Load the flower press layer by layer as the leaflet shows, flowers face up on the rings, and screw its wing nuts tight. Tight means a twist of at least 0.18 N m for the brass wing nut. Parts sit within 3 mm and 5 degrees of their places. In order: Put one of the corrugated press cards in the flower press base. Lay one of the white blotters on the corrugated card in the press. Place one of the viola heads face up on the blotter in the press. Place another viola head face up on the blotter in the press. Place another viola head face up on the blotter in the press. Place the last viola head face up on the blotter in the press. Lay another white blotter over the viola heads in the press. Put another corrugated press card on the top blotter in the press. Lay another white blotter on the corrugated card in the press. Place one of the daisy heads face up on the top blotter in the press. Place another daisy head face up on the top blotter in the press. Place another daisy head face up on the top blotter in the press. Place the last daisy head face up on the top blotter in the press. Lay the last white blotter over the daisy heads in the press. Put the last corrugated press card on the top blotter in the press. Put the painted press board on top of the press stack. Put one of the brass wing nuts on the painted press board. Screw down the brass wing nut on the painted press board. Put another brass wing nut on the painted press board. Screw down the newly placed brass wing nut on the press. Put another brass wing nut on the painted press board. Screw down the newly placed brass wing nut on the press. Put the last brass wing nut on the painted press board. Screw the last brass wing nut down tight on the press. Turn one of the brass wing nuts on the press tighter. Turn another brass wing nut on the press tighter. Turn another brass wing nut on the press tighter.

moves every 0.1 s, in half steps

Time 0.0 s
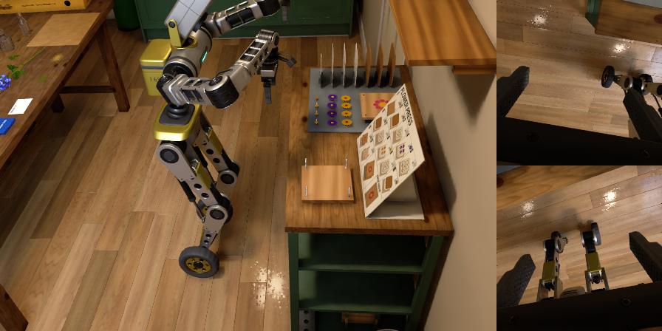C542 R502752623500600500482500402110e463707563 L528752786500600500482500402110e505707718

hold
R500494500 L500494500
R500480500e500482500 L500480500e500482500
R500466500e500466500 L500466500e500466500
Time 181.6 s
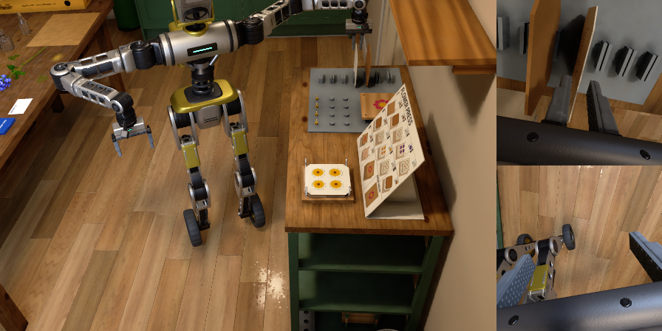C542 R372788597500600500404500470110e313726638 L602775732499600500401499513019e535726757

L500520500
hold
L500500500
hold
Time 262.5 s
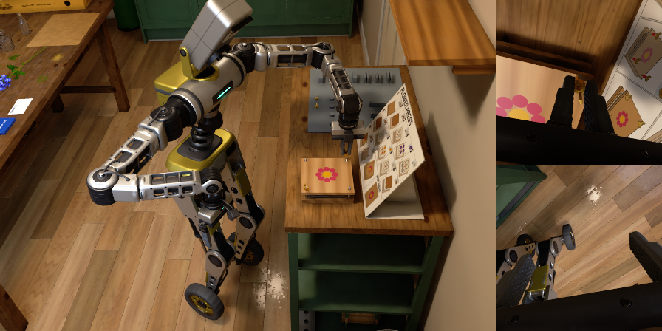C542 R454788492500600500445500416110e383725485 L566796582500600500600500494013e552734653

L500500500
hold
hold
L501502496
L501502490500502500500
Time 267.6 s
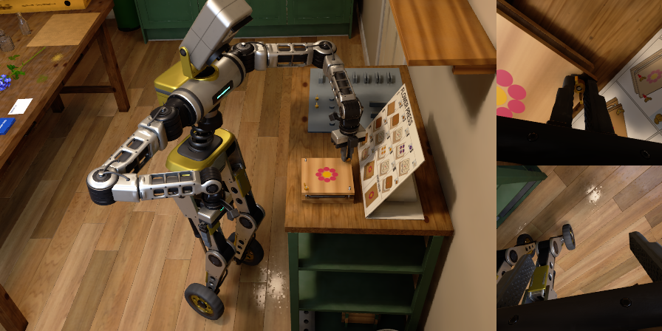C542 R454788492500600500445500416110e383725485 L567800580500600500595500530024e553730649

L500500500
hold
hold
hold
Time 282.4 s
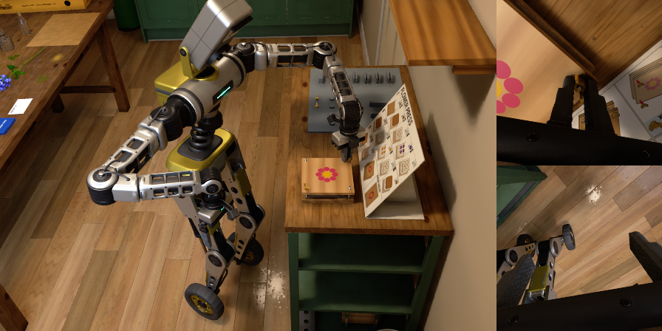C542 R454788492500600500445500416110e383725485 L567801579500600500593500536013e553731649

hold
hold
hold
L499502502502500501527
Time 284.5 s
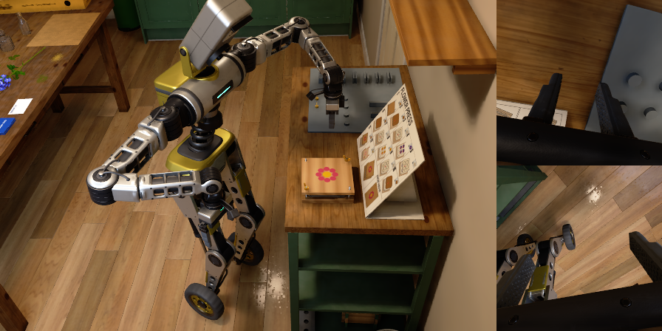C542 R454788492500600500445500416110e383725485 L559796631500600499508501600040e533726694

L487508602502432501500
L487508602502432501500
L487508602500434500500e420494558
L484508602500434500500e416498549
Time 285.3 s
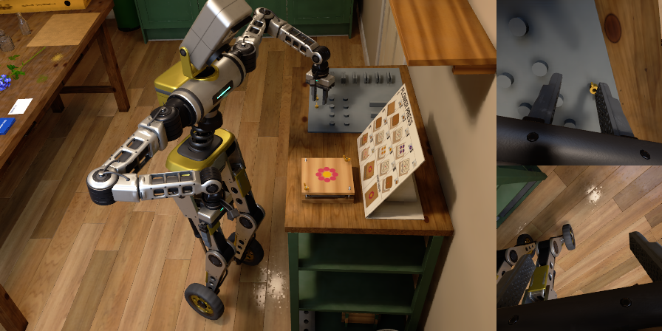C542 R454788492500600500445500416110e383725485 L553799673500600500423500564040e499723715

L490526570500454500500e460500510
L495534543500474500500e483500504
L500524518501488498500e501498498
L500508506
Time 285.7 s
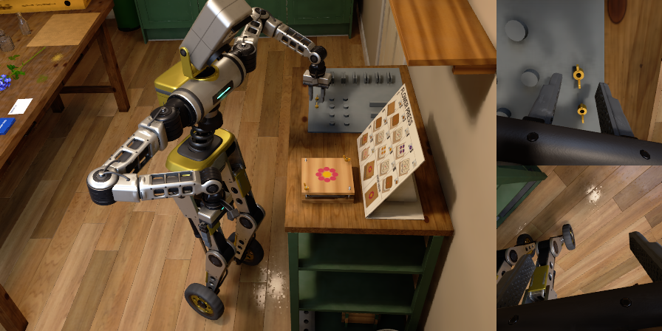C542 R454788492500600500445500416110e383725485 L552805683500600500410500543040e494723716

hold
L500500500
L500504500500502500486
L500514497500508500500
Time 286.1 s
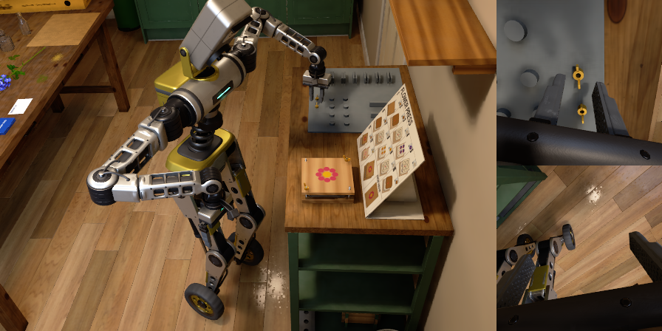C542 R454788492500600500445500416110e383725485 L552806684501600500410501544026e494723716

L500526497502512501500
L500534500502510501500
L500534500
L500520500
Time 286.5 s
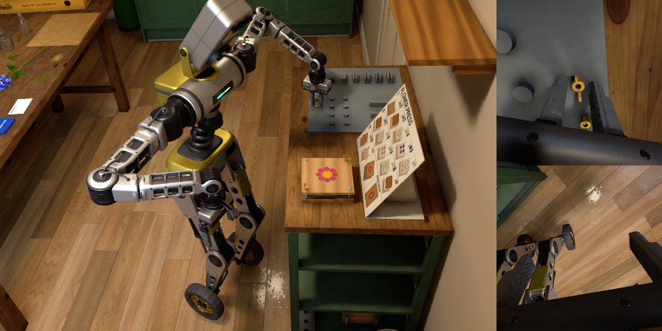C542 R454788492500600500445500416110e383725485 L552813683500600501413500550026e497723716

L500506500
hold
hold
L500500500500500500474
hold
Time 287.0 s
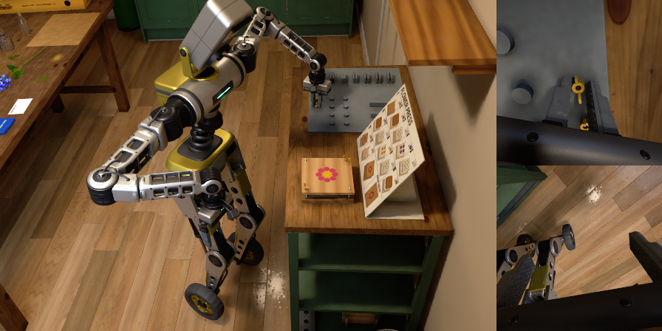C542 R454788492500600500445500416110e383725485 L552813683500600501413500549013e498723716

hold
hold
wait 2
L501470498
L501438493500494500500
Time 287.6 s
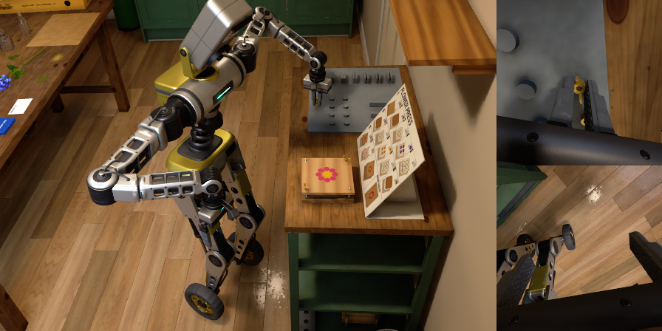C542 R454788492500600500445500416110e383725485 L552810683500600501413500550013e497723716

L503428469500472500500e485506506
L507434443499450502500
L509458418499430502500
L508482401500414500500
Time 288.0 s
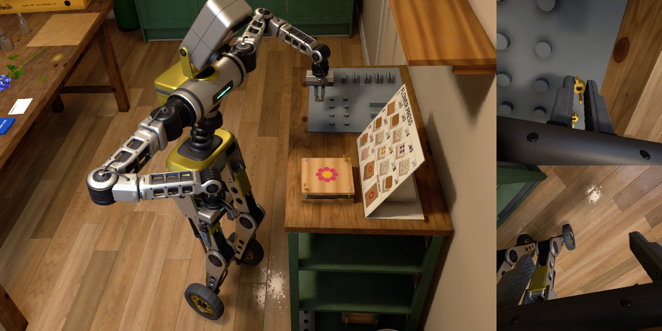C542 R454788492500600500445500416110e383725485 L553797672500600500402500518013e499724715

L503492395500408500500
L500494395500408500500
L496494397498408499500
L492494399498406499500
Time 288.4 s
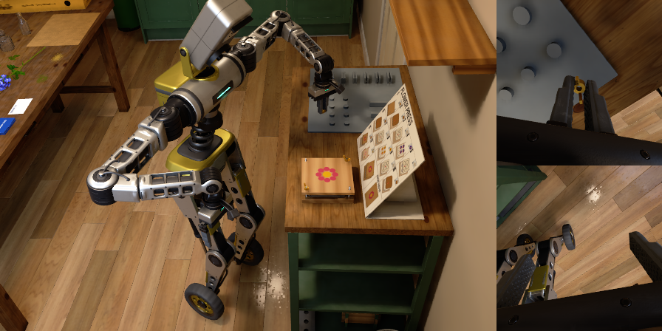C542 R454788492500600500445500416110e383725485 L554796649500600501412501452013e516725708

L486492399499406502500
L480492399499406502500
L475494400498406499500
L472494400498408499500e571498429
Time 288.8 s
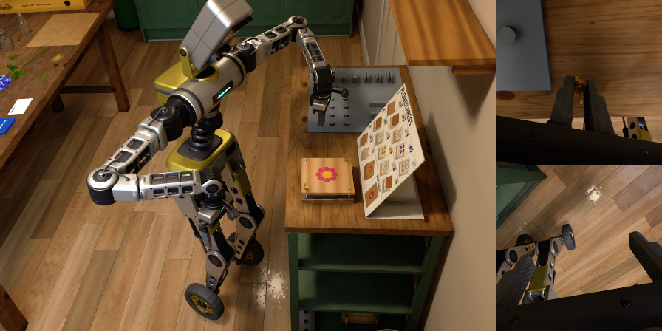C542 R454788492500600500445500416110e383725485 L550794627500600501464501407013e532726696

L468494402499408502500e567494418
L465492402499406502500
L458494404500406500500
L454494406498408499500
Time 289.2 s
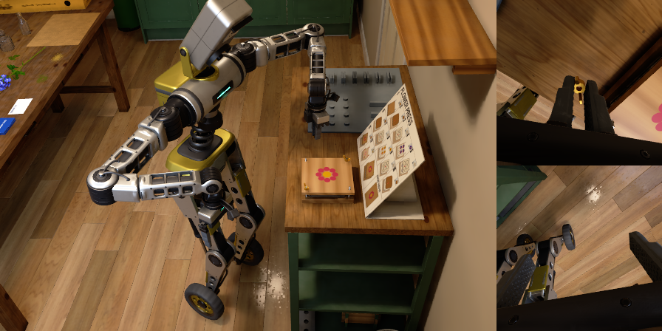C542 R454788492500600500445500416110e383725485 L541792603500600501539501408013e546726677

L451494406498410499500
L452496412500414500500e532502401
L462512434499436502500
L475528461497460500500
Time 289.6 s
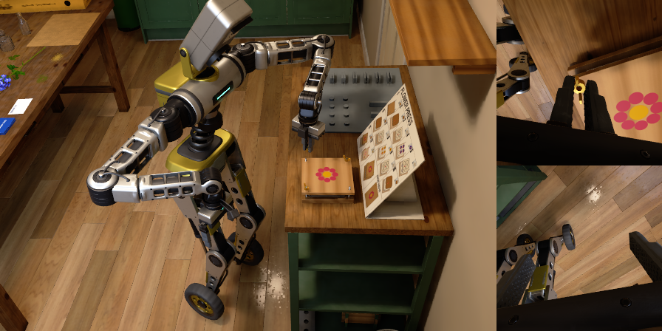C542 R454788491500600500445500416110e383725485 L532794587500600501581500441013e553728656

L490524484498480499500
L498510496500494500500
L500500500
hold
hold
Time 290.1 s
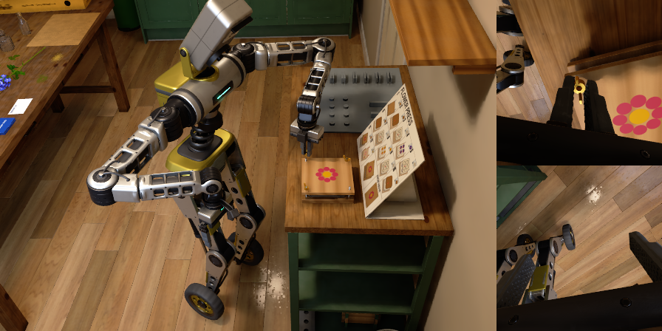C542 R454788492500600500445500416110e383725485 L531796586500600500584500446013e553730654

hold
L500500497
L498502493
L496504492
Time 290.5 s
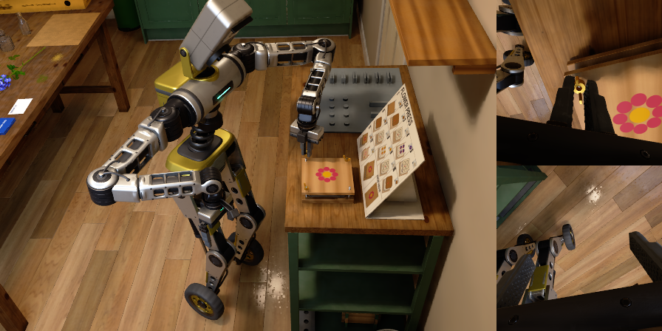C542 R454788492500600500445500416110e383725485 L531796585500600500584500445013e553730653

L495504490
L496506492
L498508493
L500510497
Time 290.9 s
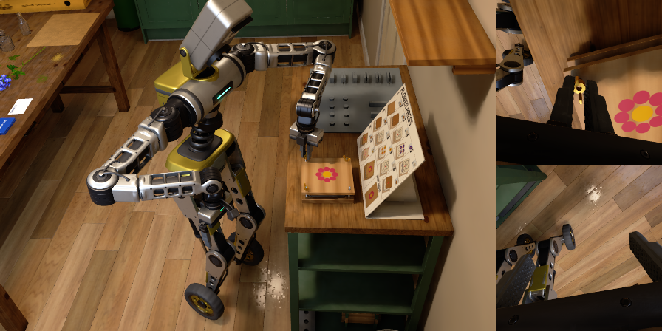C542 R454788492500600500445500416110e383725485 L530797583500600500584500446013e553731651

L500512500
L500512500
L500512500
L500508500
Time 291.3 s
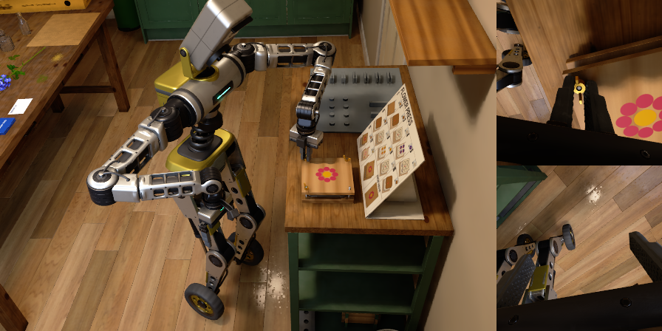C542 R454788492500600500445500416110e383725485 L530800583500600500584500445013e553732650

hold
hold
L500506500500546500500
L500506500500594500500e501492498
L500504500500612500500
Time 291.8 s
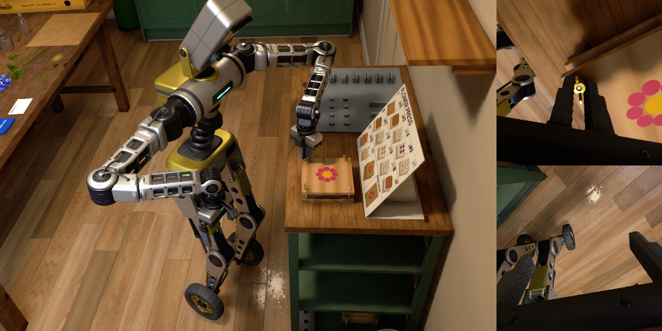C542 R454788492500600500445500416110e383725485 L530800583500600500561500421013e553731650

L500504500500614500500
L500504500500614500500e501490498
L500504500500614500500
L499504502500616500500
